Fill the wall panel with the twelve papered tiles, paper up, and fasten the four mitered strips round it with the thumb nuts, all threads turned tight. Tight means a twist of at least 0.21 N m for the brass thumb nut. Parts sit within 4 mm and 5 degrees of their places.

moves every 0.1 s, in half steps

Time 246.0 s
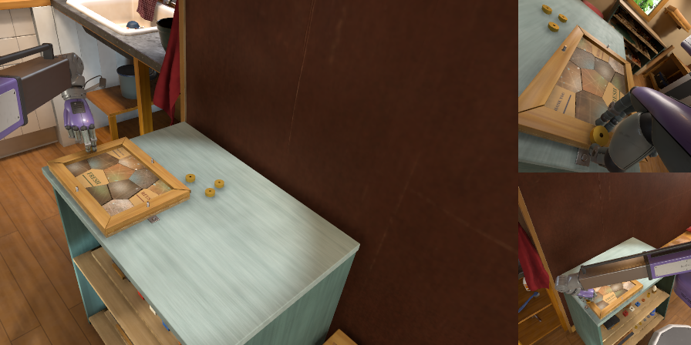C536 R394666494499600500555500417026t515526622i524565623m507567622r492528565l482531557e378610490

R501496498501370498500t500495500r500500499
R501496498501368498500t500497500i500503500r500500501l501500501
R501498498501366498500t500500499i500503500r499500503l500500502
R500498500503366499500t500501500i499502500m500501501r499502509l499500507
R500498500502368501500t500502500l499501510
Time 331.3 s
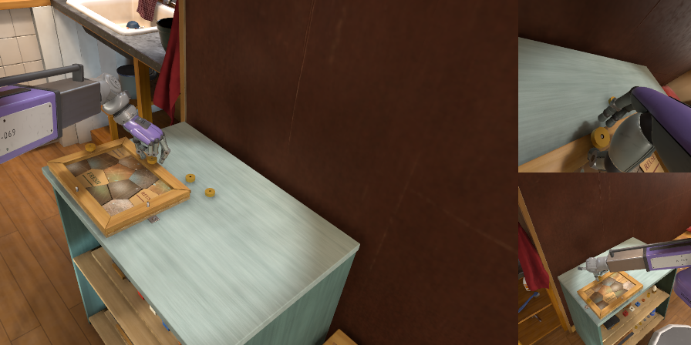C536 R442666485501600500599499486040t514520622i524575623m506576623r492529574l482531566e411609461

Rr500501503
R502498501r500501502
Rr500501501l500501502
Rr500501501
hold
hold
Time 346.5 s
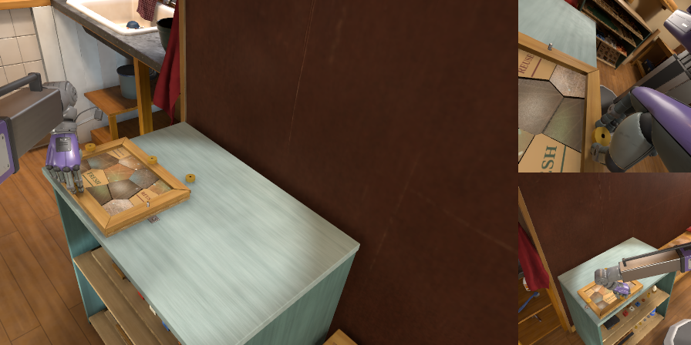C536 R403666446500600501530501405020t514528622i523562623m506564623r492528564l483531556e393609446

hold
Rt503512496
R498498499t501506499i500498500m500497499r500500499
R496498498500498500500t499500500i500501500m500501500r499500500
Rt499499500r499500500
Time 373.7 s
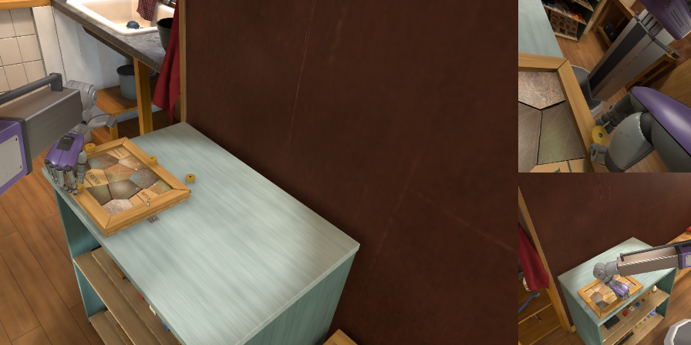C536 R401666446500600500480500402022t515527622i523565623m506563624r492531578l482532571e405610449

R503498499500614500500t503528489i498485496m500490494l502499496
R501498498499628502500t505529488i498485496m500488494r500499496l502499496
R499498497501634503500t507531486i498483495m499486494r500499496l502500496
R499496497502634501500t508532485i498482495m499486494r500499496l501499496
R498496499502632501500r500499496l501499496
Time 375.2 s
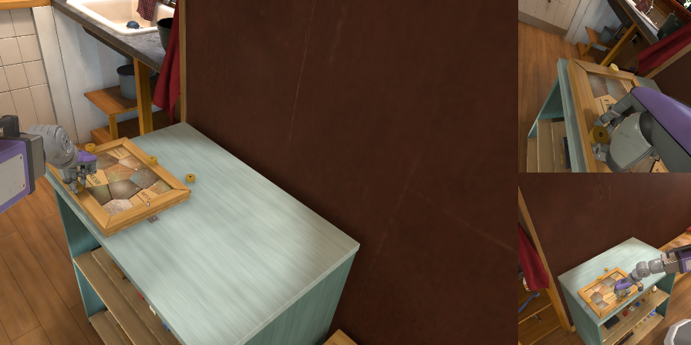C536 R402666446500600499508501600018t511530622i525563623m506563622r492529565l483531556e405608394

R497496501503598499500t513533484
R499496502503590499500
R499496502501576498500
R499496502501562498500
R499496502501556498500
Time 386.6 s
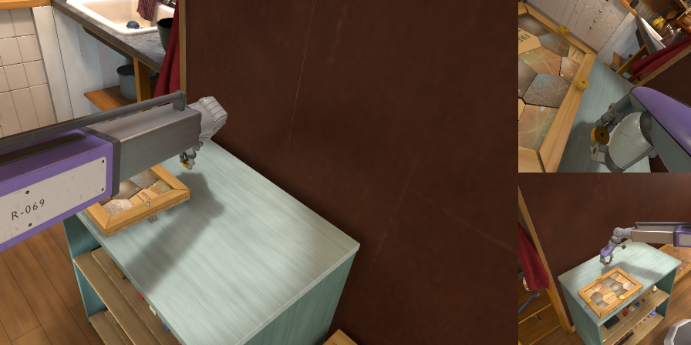C536 R468658473501600500444500583020t516529622i524563623m506565623r492528566l483530557e475604429

R474490450499422502500
R475496448499418502500m500490496r500501498
R475498448499416502500
R475500448500418500500
R473500447498418499500
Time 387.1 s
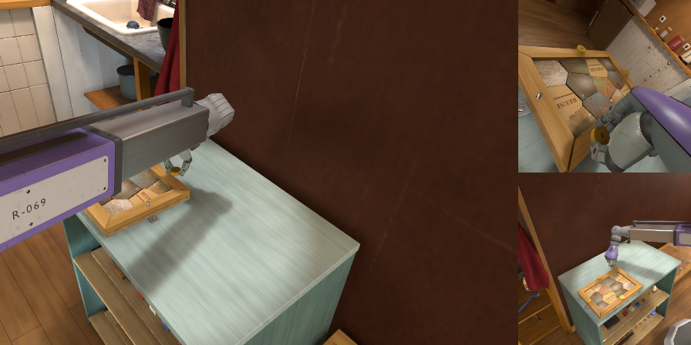C536 R462658460501600501404500529020t515529622i524562623m506565623r492529564l483531557e479603432

R475500448497418501500
R475498448497416501500
R473498447497416501500
R473498447498418499500
R472500449498418499500
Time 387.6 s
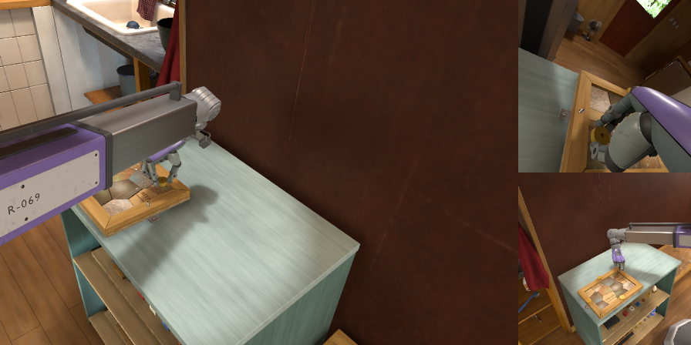C536 R456658448500600501408501460020t515529622i524562623m506565623r492529564l483531557e472603438

R476500450498422499500
R477500453498426499500
R479502458498436499500
R480506465498446499500
R486516472498460499500
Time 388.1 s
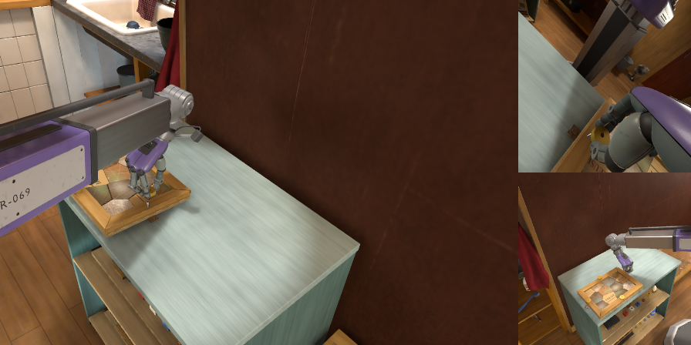C536 R451659438500600501443501418020t515529622i524562623m506565623r492529564l483531557e457603439

R491520481498470499500
R496514489
R498504495500494500500
hold
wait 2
R501500498
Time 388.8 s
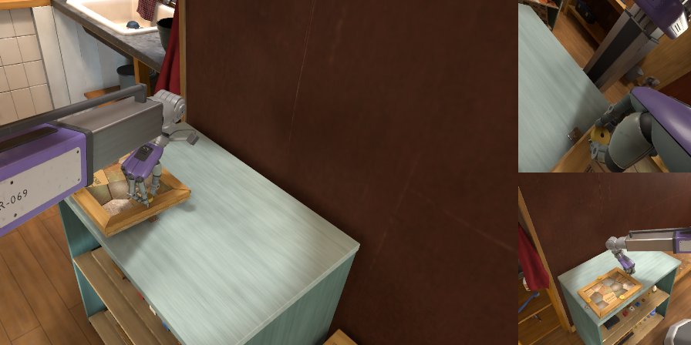C536 R450662436500600501452501412020t515529622i524562623m506565623r492529564l483531557e453606438

R501502498
R501504498
R501506498
R501506498
R501506498
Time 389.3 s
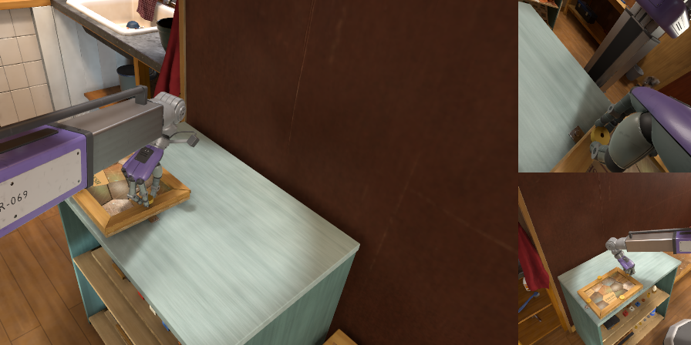C536 R450663436500600501452501412020t515529622i524562623m506565623r492529564l483531557e453607438

R501504498
R499504497
R499506497
R499506497
R501504498
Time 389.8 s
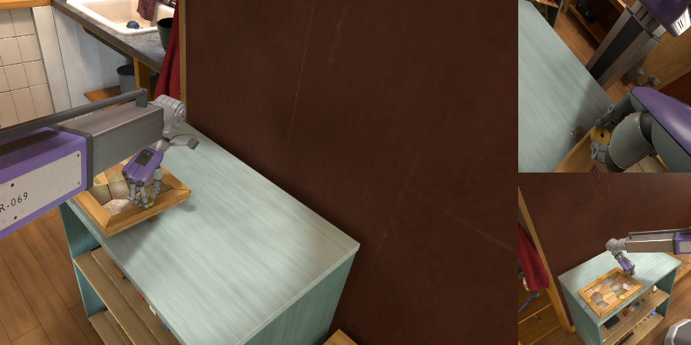C536 R450665436500600501452501412020t515529622i524562623m506564623r492529564l483531557e453609438

hold
Rt502519493r499500498
hold
hold
R499500497500550500500t501517494i499493498m500492497
R499500497500600500500t501516495
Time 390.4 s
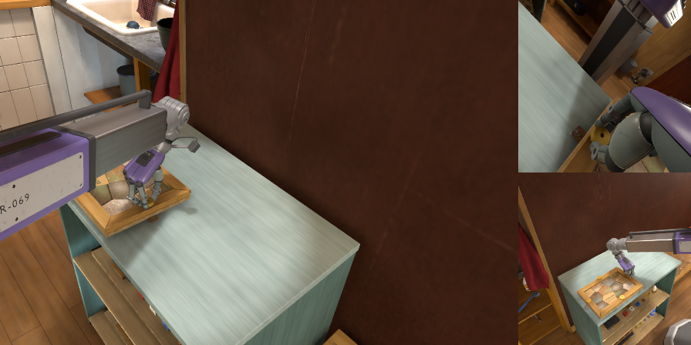C536 R450666436501600500435501424020t515528622i524562623m506564623r492529564l483531556e455609437

R499500497500628500500t501515495i499494498m500493497
R499498497502632501500t502514496
R499498497502632501500i499495499m499493498
R498498499502630501500t502513496
R498498499502632501500
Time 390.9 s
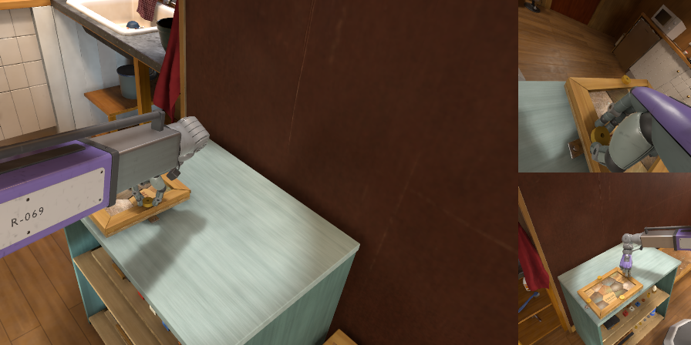C536 R450666436501600499403501523020t515528622i524562623m506565623r492529564l483531556e467609415

R498500499504634502500m500494498
R498500499504632502500
R501498498503632499500
R501498498503622499500
R501498498503614499500
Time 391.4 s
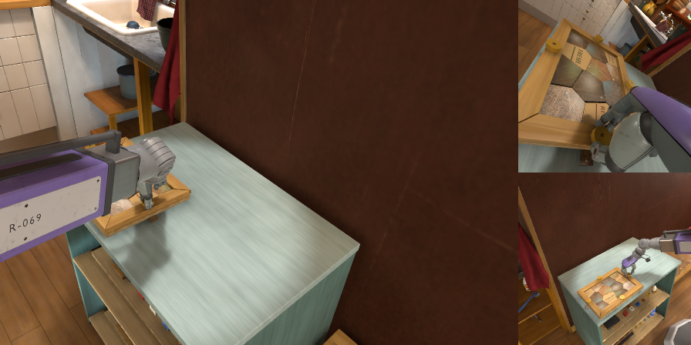C536 R449666436500600499475501597020t514529622i524563623m506565623r492529564l483531556e453607390

R501498498503602499500t503512497
R501498498501594498500
R500498500501588498500
R500500500501590498500
R501498498501596498500
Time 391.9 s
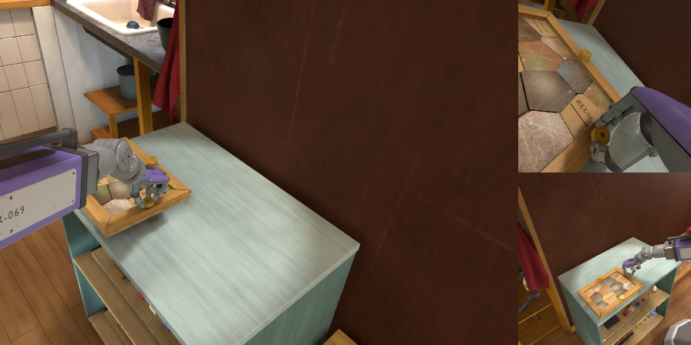C536 R450666437499600499552501585020t515529622i524563623m506566623r492529564l483531556e435607387

R503498499502602496500
R503498499501612498500
R503498499499624497500
R503498499499630497500
R503498499499632497500
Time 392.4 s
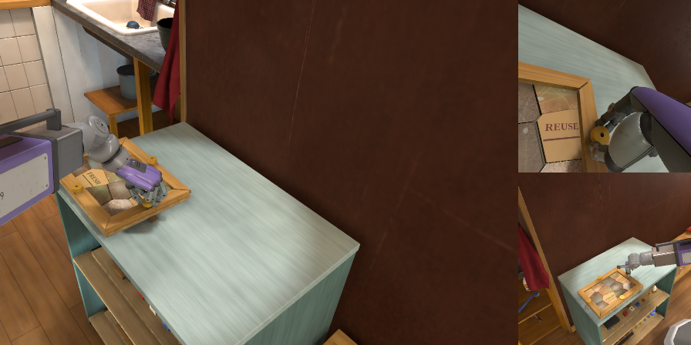C536 R450666437500600501600500502020t516529622i524563623m506565623r492529564l483531556e421608405

R503498499498632499500
R503498497498630499500
R502498496498630499500
R502498496497630501500
R502498496499632502500
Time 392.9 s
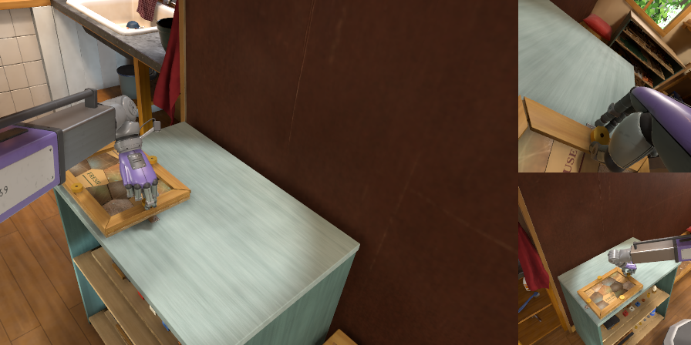C536 R450666436500600501546501411020t516528622i524563623m506565623r492529564l483531556e428609432

R502498496499628502500
R502498496497588501500
hold
hold
hold
R499498497t501507498i499497499m500497499r500500499
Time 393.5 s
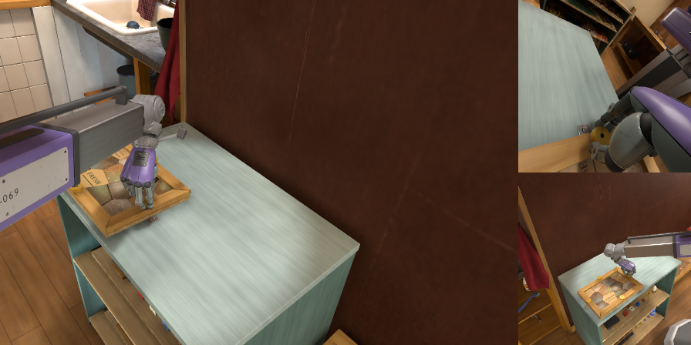C536 R450666436500600500498500400021t516528622i524563623m506565623r492529564l483531556e442609440

R498498499t500501500i500499500m500499500r500500499l500500501
Rt500499500i500501500m500501500r499500500l499500500
R498496499500490500500i500501500m500501500r499500500l501500500
R499498497500448500500t500499500i500501500m500501500r500500499l501500500
R499498497500402500500t500499500i500501500m500501500r501500500l501500500
R499496497500376500500t500495500i500504500m500504500
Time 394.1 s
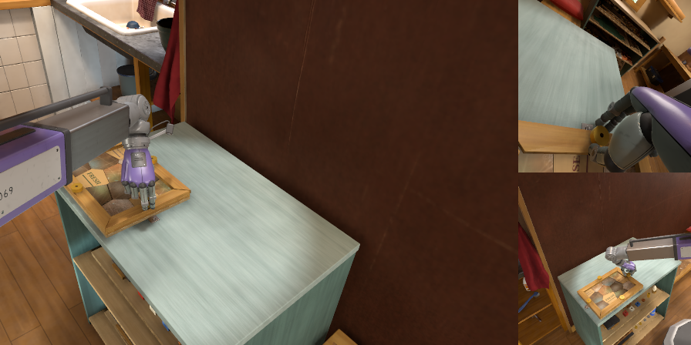C536 R450666436500600500540500408026t516525623i524565623m506567623r492529564l483531556e434609437

R501496498500370500500i500506500m500505500r500500503l500500502
R501496498501366498500t499497500i499506500r499501510l500500508
R501498498501366498500t499500500l500500509
R498498499501366498500r499502509l500501510
R500498500503366499500r500502505l500502507
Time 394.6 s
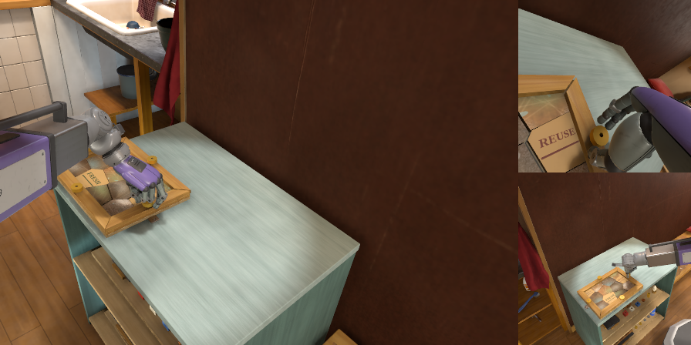C536 R450666436500600499600500495034t515522623i523572623m506571623r491530575l482531566e421608413

R501498498503366499500r500501503l500501502
R499498497502368501500t500501500l500501502
R499496497503380499500r500500501l500501502
R499496497502392501500l500501503
R501498498502402501500
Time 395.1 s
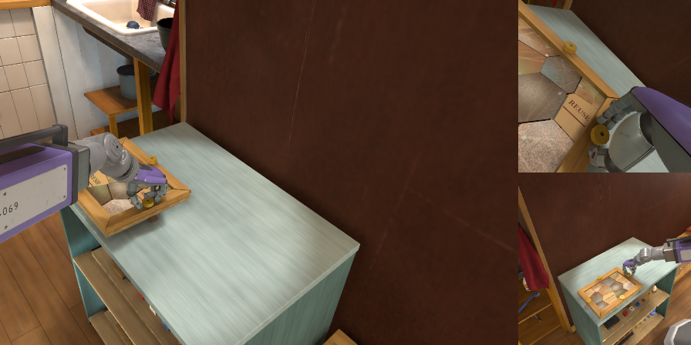C536 R449666436500600498556502583033t515523623i523572623m506571623r491531578l482532570e430607389

R503498499502406501500
R503496499504408502500l500500501
R503496499504404502500
R502496501504398502500
R500498500502390501500
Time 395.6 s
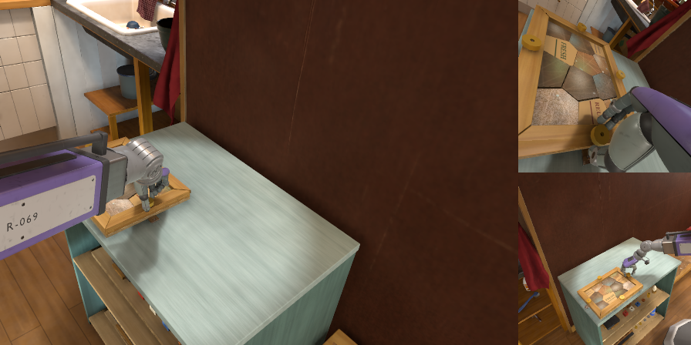C536 R450665436501600499478501597033t515523623i523572623m506571623r491531579l482532570e448607387

R500498500501382503500
R501498498501374503500
R503496499501370503500
R501496498499366502500
R501498498497368501500
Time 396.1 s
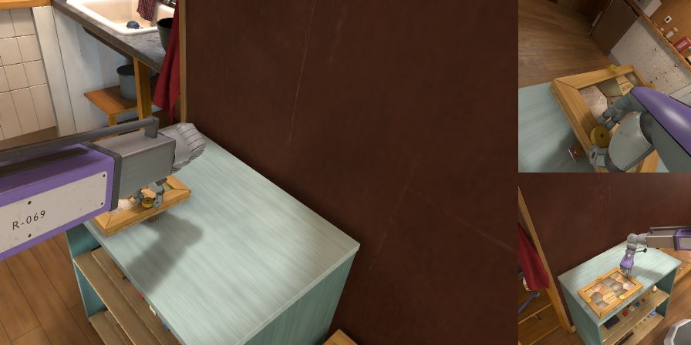C536 R450665436501600501403501526033t515523623i523572623m506571623r491531579l482532570e466608407

R501498498497368501500
R501498498497368501500
R503498499497366501500
R500496500497368501500
R500496500496378500500
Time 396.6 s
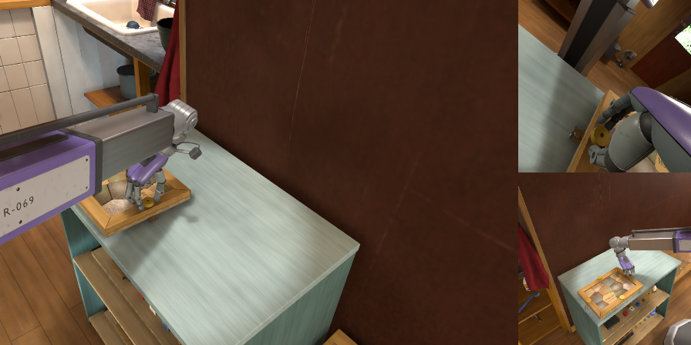C536 R450665436500600501434501425033t515523623i523572623m506571623r492531579l482532570e460609433

R498496499496418498500
R500496500498462499500
R501498498
hold
hold
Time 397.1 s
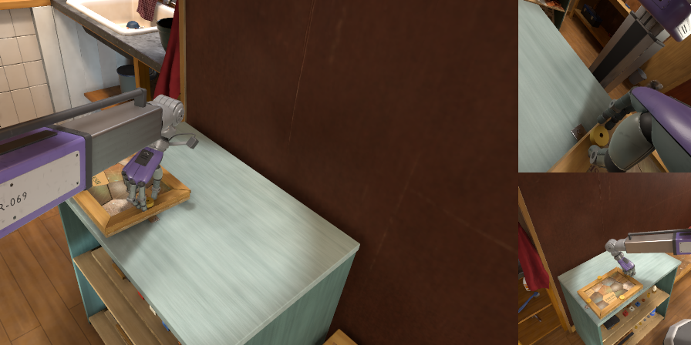C536 R450665436500600500456500410033t515523623i523572623m506571623r492531579l482532570e452609439

hold
R499498497500502500500t500503500i500498500m500498500
Rt500507500i500494500m500494500
R499498497500502500500
R499498497500502500500t500501499i500494500m500494500
Ri500494500m500494500
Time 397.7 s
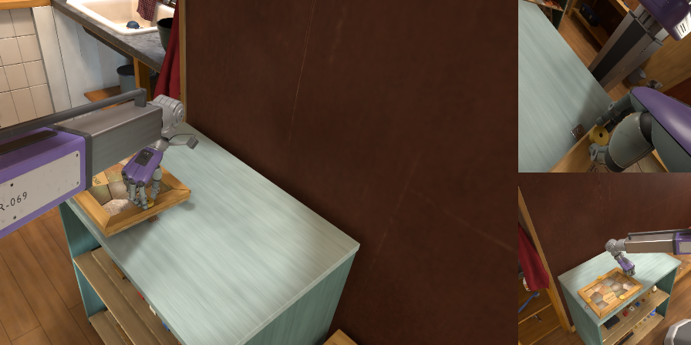C536 R450665436500600500455500411025t515526623i523566623m506565623r492531579l482532570e452609439

R499498497500512500500i500494499m500494500
R501498498500552500500i500497500m500497500
R501498498500596500500t501507499m500498499r500500498
R500498500502624501500t502512497i499497499m500496497r500499496l501499497
R500498500502632501500t502515496i499495499m500493496l501499496
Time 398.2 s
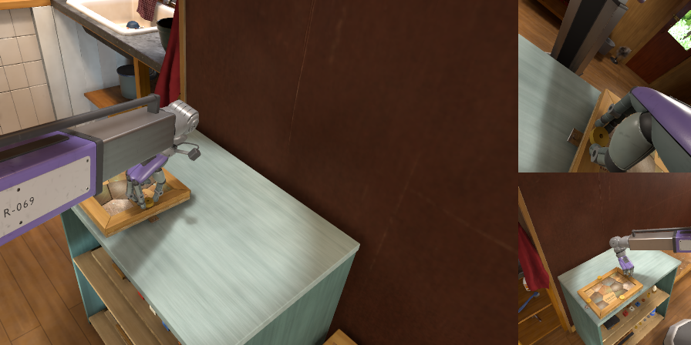C536 R450665436501600500415500447022t515526622i524563623m506564624r492531578l482532570e462609431

R500498500502632501500i499494499r500499496l502499496
R500498500502632501500t501512497m499492497r500499496l502499496
R500496500502634501500r500499496l501500496
R501496498502634501500r500499496l501499496
R503498499503632499500m500492497r500499496l501499496
